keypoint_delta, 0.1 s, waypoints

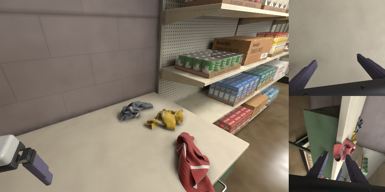R 216 524 199, -13 30 95, -18 -95 27, 55. L -308 343 200, -7 97 25, 96 0 27, 128. Base. Head 0 27. Camera 1354, 0 45 89, 100 0 0

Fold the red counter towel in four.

R495514501503483510509480500 L500499500 B500500500
